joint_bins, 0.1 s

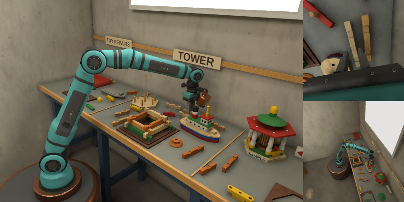R joints 7 20 85 0 75 61, 844 -101 63, 0 0 -100, 93 37 0, 26. Base. Camera 155 -1129 636, 36 85 -40, 93 -38 4

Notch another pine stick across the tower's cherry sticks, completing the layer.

128 128 130 128 125 128 60 128 128 128
